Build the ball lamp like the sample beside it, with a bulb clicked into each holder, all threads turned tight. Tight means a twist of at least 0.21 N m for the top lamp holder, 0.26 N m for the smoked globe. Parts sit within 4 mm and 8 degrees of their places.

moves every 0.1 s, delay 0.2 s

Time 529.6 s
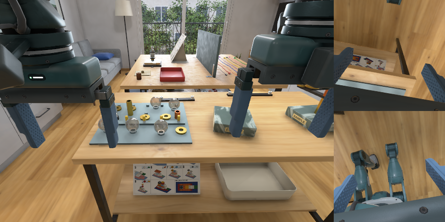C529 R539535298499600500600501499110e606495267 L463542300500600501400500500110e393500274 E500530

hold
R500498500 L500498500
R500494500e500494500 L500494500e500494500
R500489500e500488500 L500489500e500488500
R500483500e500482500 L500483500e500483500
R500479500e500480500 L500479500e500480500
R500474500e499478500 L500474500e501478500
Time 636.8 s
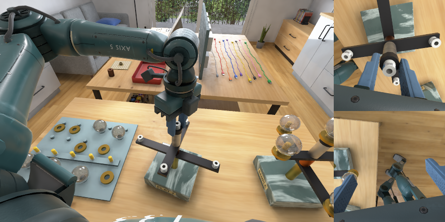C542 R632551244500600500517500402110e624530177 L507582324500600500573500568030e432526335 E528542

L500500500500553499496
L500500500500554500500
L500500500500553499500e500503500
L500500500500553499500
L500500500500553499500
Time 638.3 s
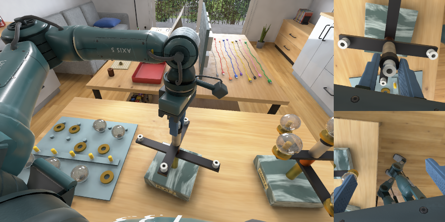C542 R632551244500600500517500402110e624530178 L507581324500600500446500416029e432530335 E528542

L500500500500553500500
L500500500500553499500e498501500
L500500500500553499500
L500500500500554499500
L500500500499554500500
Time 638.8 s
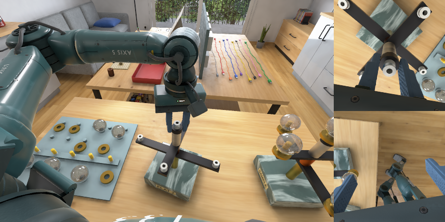C542 R632551244500600500518500402110e624530177 L507582324500600500400500499029e432533336 E528542

L500500500499553500500e501500500
L500500500500553499500
L500500500500549499500
L500500500500531499500
hold
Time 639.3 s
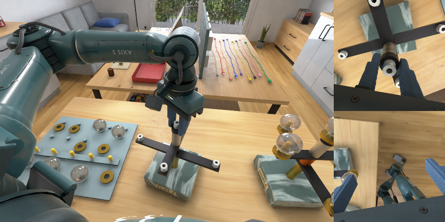C542 R632551244500600500517500402110e624530178 L507581324500600500445500583029e432533336 E528542

L500500500500502500500
hold
L500500500499499500510
L500500500500493500509
L500500500500484500500
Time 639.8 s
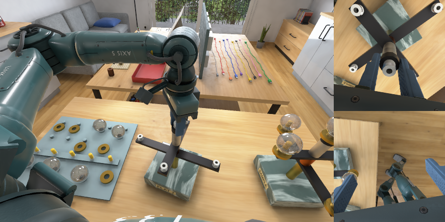C542 R632550244500600500518500402110e624530178 L507581324500600500470500595029e432534336 E528542

L500500500500468500500
L500500500500454501500
L500500500500447501500e500495500
L500500500500445500500
L500500500500445500500
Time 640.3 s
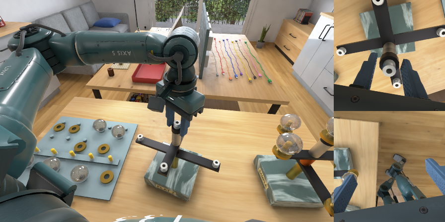C542 R632550244500600500518500402110e624530178 L507581324500600500425500566038e432534336 E528542

L500500500500446501500
L500500500500446501500e499496500
L500500500500445500500
L500500500500445500500
L500500500500445501500e500496500
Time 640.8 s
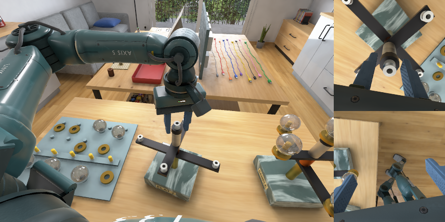C542 R632551244500600500518500402110e624530177 L507582324500600500405500470038e432533336 E528542

L500500500500445501500
L500500500500446500500
L500500500500446500500e499496499
L500500500500445501500
L500500500500445501500
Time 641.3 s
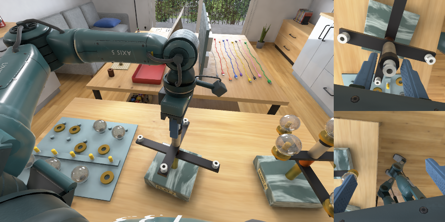C542 R632552244500600500518500402110e624530177 L507582324500600500476500403038e432532335 E528542

L500500500500445501500
L500500500500445500500e499495499
L500500500501445500500
L500500500500446501500
L500500500500446501500
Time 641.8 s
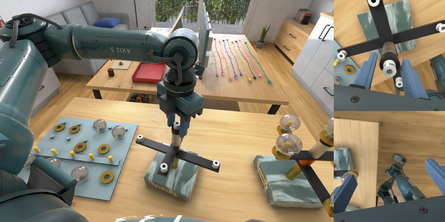C542 R632551244500600500517500402110e624530177 L507582324500600500570499429038e432529335 E528542

L500500500500445501500e501493499
L500500500500445501500
L500499500500445501500
L500500500500445501500
L500500500500446500500
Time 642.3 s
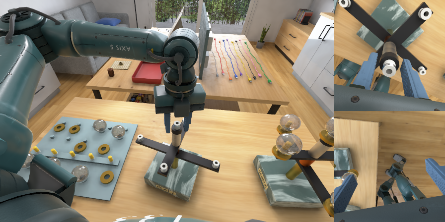C542 R632551244500600500517500402110e624530177 L507582324500600500597500523038e432527335 E528542

L500500500500449500500
L500500500500468501500
L500500500500488501500
hold
hold
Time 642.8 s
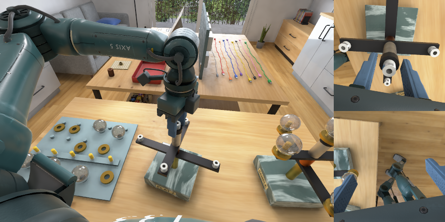C542 R632551244500600500517500402110e624530177 L507582324500600500552501585038e432526335 E528542

L500500500500508499489e499497499
L500500500500517499500
L500500500500531500500
L500500500500543500500
L500500500500550499500
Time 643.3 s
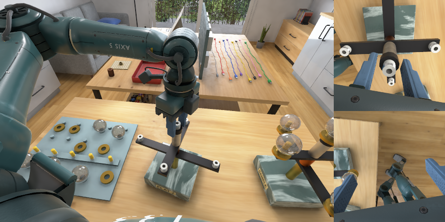C542 R632551244500600500518500402110e624530177 L507582324500600500566500575038e432525334 E528542

L500500500500551499500
L500500500500551499496e501501500
L500500500500551499500
L500500500500552499500
L500500500500552499500
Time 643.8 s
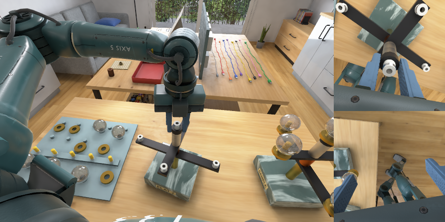C542 R632551244500600500518500402110e624530177 L507582324500600499600500493029e432527335 E528542

L500500500500551499500
L500500500500551499500
L500500500499552499500e499502500
L500500500499552499500
L500500500499551499500
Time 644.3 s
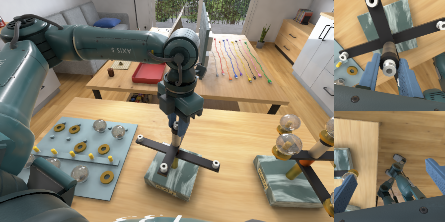C542 R632551244500600500518500402110e624530177 L507582324500600500551500414029e432530335 E528542

L500500500500551499500
L500500500500551499500e498502500
L500500500500551500500
L500500500500552500500
L500500500500552499500
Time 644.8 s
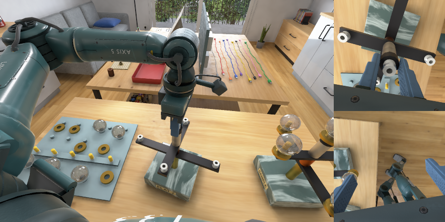C542 R632551244500600500517500402110e624530177 L507582324500600500459500409029e432531335 E528542

L500500500499551499500e498502500
L500500500500551500500
L500500500500552500500
L500500500500550499500
L500500500500538499500e499501500
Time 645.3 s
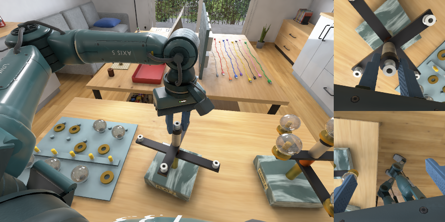C542 R632551244500600500517500402110e624530177 L507582324500600500402500481029e432533336 E528542

L500500500500525499500
L500500500500514500500
L500500500500509500500
L500500500500507500500
L500500500500506500500
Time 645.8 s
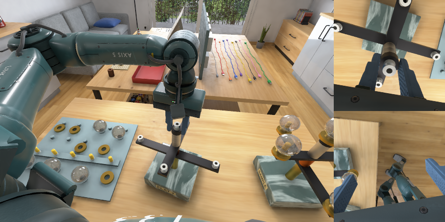C542 R632552244500600500518500402110e624531177 L507583324500600500406500533029e432534336 E528542

L500500500500506500500
L500500500500506500500
L500500500500506500500
L500500500500506500500
L500500500500507500500
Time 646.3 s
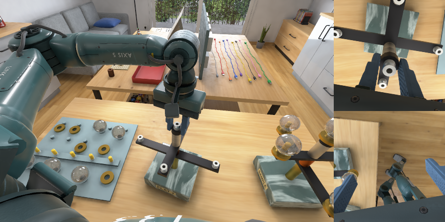C542 R632552244500600500517500402110e624531177 L507583324500600500410500544029e432534336 E528542

L500500500500507500500
L500500500500506500500
L500500500500506500500
L500500500500498500500
hold
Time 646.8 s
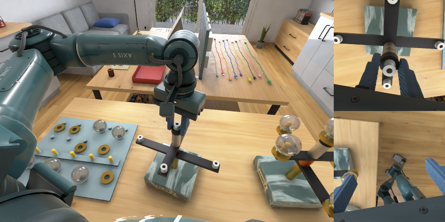C542 R632552244500600500517500402110e624531177 L507583324500600500416500554029e432535336 E528542

hold
hold
hold
L500500500500507500490
L500500500500514500500
L500500500500517500500
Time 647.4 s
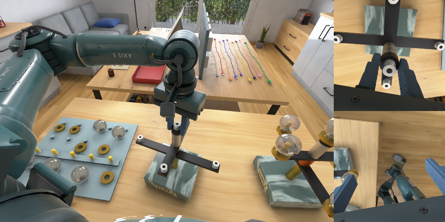C542 R632552244500600500517500402110e624531177 L507583324500600500415500553029e432535336 E528542

L500500500500517500500
L500500500500518500500
L500500500500517500500
L500500500500510500500
L500500500500504500500
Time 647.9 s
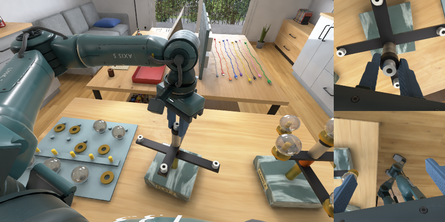C542 R632552244500600500517500402110e624531177 L507583324499600500435500576029e433535336 E528542

hold
hold
L500500500500504500500
L500500500500507500500
L500500500500508500500
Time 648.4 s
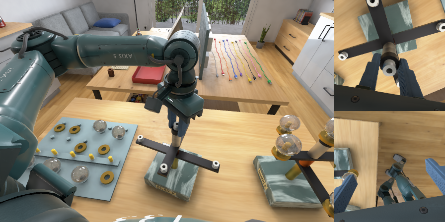C542 R632552244500600500517500402110e624531177 L507583324499600500440500580029e433536336 E528542

L500500500500508500500
hold
hold
L500500500500502500514
hold
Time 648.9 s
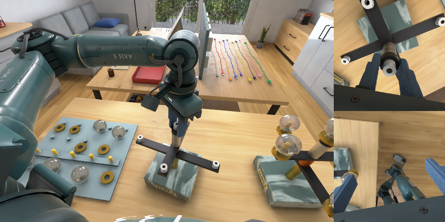C542 R632552244500600500517500402110e624531177 L507583324499600500447500585029e433536336 E528542

hold
L500499500
hold
hold
hold
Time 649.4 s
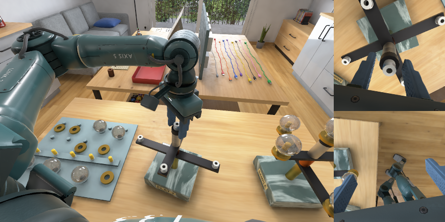C542 R632552244500600500517500402110e624531177 L507583324499600500449499586043e433536336 E528542

L500490500499500500518
L499480500499499499500
L496472502500495499500
L489470504500490500500e491484496
L472475511500479501500e471486490
L453483518500469501500
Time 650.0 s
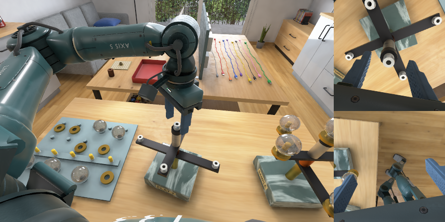C542 R632552244500600500517500402110e624531177 L506575325500600499446501584060e432533335 E528542

L443492521500465500500
L442500522500464500500
L444508522500464501500
L445513522500465501500
L446519522500465501500
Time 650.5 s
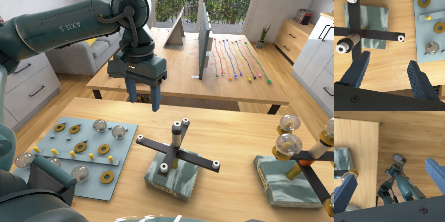C542 R632551244500600500517500402110e624530177 L482567334501600499410501544061e409531325 E528542

L447524522500464501500
L449528521500464501500
L451531521501464500500
L453534520501465501500
L453535520500465501500
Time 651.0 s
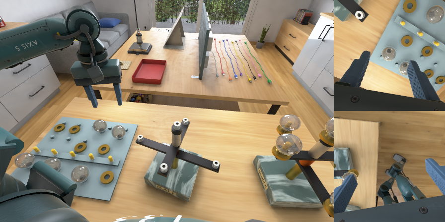C542 R632551244500600500517500402110e624530177 L453578346500600499402500478061e389537307 E528542

L453535520500465500500
L454535520501464500500
L453535519501464501500
L453534519500465501500
L452533520500465500500
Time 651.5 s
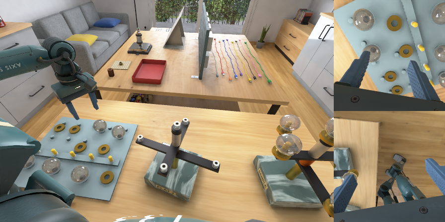C542 R632551244500600500517500402110e624530177 L427597357501600499437500422061e382538296 E528542

L451532520500464500500
L450530520500464501500
L449528520501465501500
L450526519501466501500
L452524518500468500500
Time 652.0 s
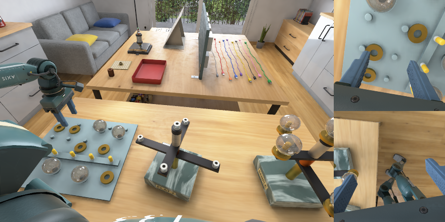C542 R632551244500600500517500402110e624530177 L400615367501600499500499400061e383539297 E528542

L461519516500473500500e514508522
L471513513501480501500e513504519
L485506508501489501500e509503512
hold
hold
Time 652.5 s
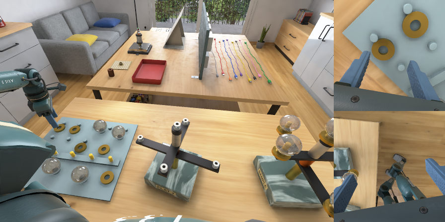C542 R632552244500600500518500402110e624530177 L377627376500600499552499415061e389543307 E528542

hold
L501513502
L502525503
L501529502
L500524500
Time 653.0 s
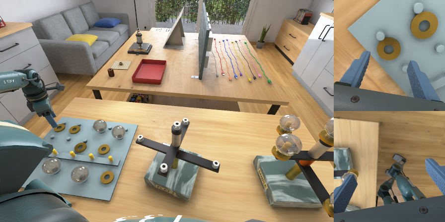C542 R632551244500600500517500402110e624530178 L376629377500600500555500416061e391544309 E528542

L500514499
hold
hold
hold
L500500500500500500479
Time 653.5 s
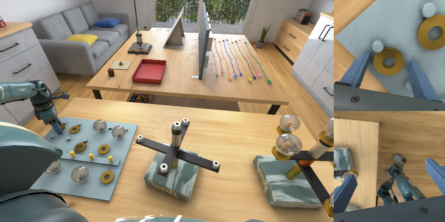C542 R632551244500600500517500402110e624530177 L376639377500600500554500416061e395549313 E528542

hold
hold
hold
hold
hold
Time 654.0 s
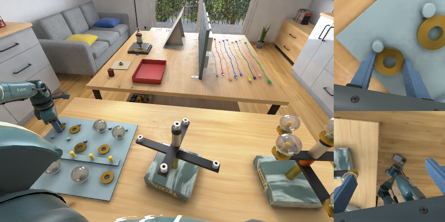C542 R632551244500600500517500402110e624530177 L376639377500600500554500416042e395549313 E528542

L502494500500500500496
L505484498500501500500
L514475494500504499500
L527470487500507499500
L539469482500509500500
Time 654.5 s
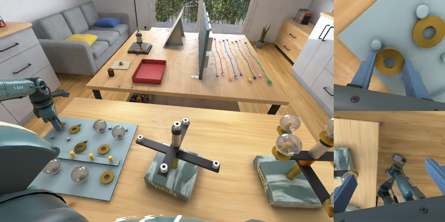C542 R632551244500600500517500402110e624530177 L378635376500600500553500415042e393547311 E528542

L545469479500510500500
L548471478500510499500
L549474478499510499500
L551477479499510499500
L553480479499510499500
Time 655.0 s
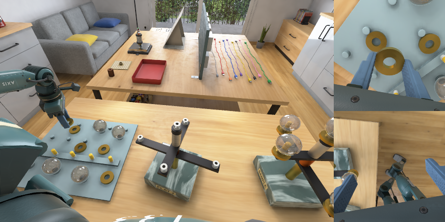C542 R632551244500600500517500402110e624530177 L399619366500600501538501408042e383540297 E528542

L554483478499510500500
L554486478499511500500
L554487479499511499500
L554488480499510499500
L555488480500510500500
